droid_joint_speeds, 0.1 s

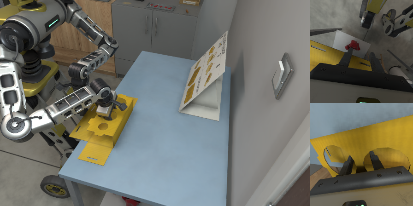R joints 33 49 -46 114 -112 82 55, 387 -160 823, 6 34 -94, -8 -94 -34, 48. L joints 57 -11 -89 92 60 -98 105, 247 -136 810, -3 0 -100, -6 100 1, 51. Torso joints 395. Base. Camera 637 -871 1537, -7 76 -65, 99 14 6

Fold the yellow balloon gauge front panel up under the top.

[0.00, -0.01, 0.00, -0.01, 0.00, 0.00, -0.01, 0.55, 0.02, 0.07, 0.06, 0.05, -0.01, 0.05, -0.05, 0.54, 0.000, 0.000, 0.000, 0.00]
